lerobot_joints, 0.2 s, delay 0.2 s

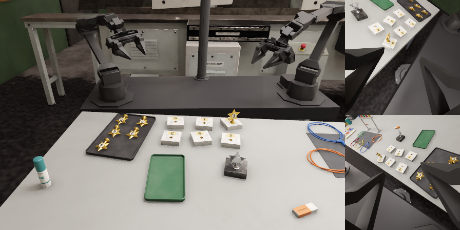R joints 36 -57 139 8 43 176, 248 -312 255, 62 56 -55, 63 -77 -8, 66. L joints 53 -30 131 19 32 156, 239 171 213, 31 -70 -65, -91 -40 0, 66. Camera 1206 -180 526, -87 0 -49, 1 100 0
{"right_j1.pos": 35.6, "right_j2.pos": -57.3, "right_j3.pos": 138.5, "right_j4.pos": 8.0, "right_j5.pos": 42.9, "right_j6.pos": 176.0, "right_grip.pos": 100, "left_j1.pos": 53.4, "left_j2.pos": -30.4, "left_j3.pos": 130.8, "left_j4.pos": 18.6, "left_j5.pos": 31.8, "left_j6.pos": 155.6, "left_grip.pos": 100}

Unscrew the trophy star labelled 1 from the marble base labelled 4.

{"right_j1.pos": 35.6, "right_j2.pos": -57.3, "right_j3.pos": 138.5, "right_j4.pos": 8.0, "right_j5.pos": 42.9, "right_j6.pos": 176.0, "right_grip.pos": 100, "left_j1.pos": 53.6, "left_j2.pos": -25.1, "left_j3.pos": 125.2, "left_j4.pos": 16.6, "left_j5.pos": 35.9, "left_j6.pos": 133.5, "left_grip.pos": 100}
